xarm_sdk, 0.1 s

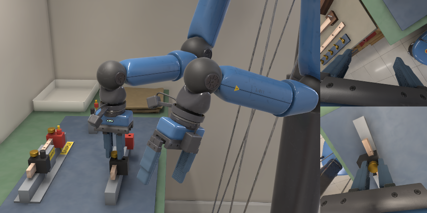R 486 20 116, 0 0 -100, 91 -43 0, 22. L 411 274 189, 37 7 -93, -82 -45 -36, 94. Base. Camera 562 908 597, -21 -91 -36, -98 22 0
right.set_servo_cartesian([485.8, 19.7, 116.0, 179.8, 0.2, 64.8])
right.set_gripper_position(201)
left.set_servo_cartesian([411.4, 274.3, 188.6, -158.6, -6.5, -63.8])
left.set_gripper_position(850)
base.move(0.0, 0.0, 0.0)

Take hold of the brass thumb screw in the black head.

right.set_servo_cartesian([485.3, 20.2, 115.8, 180.0, 0.3, 42.6])
right.set_gripper_position(291)
left.set_servo_cartesian([411.4, 274.5, 188.6, -158.6, -6.5, -63.8])
